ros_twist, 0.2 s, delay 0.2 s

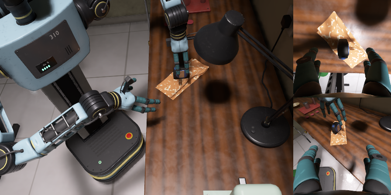R 398 149 150, -1 79 -62, 100 -5 -7, 112, tips 19 -66 131, 19 66 131, -19 65 131, -19 -66 131. L 362 397 105, 4 4 -100, 73 -69 0, 112, tips 19 65 131, 19 -66 131, -19 -66 131, -19 66 131. Camera 846 -116 854, -49 31 -81, 68 72 -14

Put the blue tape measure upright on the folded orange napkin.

right_twist: {linear: {x: 0.000, y: 0.000, z: 0.000}, angular: {x: 0.00, y: 0.00, z: 0.00}}
right_gripper: {position: 0.112}
right_thumb: {thumb_x: 0.000, thumb_y: 0.000, thumb_z: 0.000}
right_index: {index_x: 0.000, index_y: 0.000, index_z: 0.000}
right_middle: {middle_x: 0.000, middle_y: 0.000, middle_z: 0.000}
right_ring: {ring_x: 0.000, ring_y: 0.000, ring_z: 0.000}
left_twist: {linear: {x: -0.065, y: 0.188, z: 0.117}, angular: {x: -0.01, y: 0.00, z: -0.42}}
left_gripper: {position: 0.112}
left_thumb: {thumb_x: 0.000, thumb_y: 0.000, thumb_z: 0.000}
left_index: {index_x: 0.000, index_y: 0.000, index_z: 0.000}
left_middle: {middle_x: 0.000, middle_y: 0.000, middle_z: 0.000}
left_ring: {ring_x: 0.000, ring_y: 0.000, ring_z: 0.000}
